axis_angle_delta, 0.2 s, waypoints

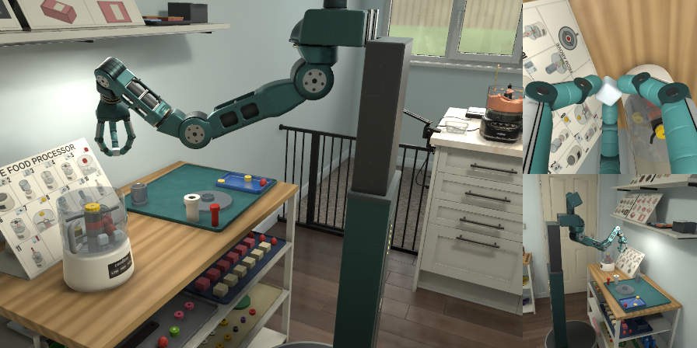R 608 170 288, 0 -1 -100, -70 71 0, 22, tips 0 -18 151, 15 9 151, -19 11 152. Base. Camera -258 1192 699, 35 -87 -35, -93 -38 2

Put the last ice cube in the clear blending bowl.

position: -2.1 5.8 -0.6; rotation: 0.08 -0.03 1.00 5.5; gripper: 0.7; thumb: -0.1 0.5 -0.2; index: -1.3 -0.2 -0.6; middle: 1.6 -0.8 -0.8
base: 0.0 0.0 0.0
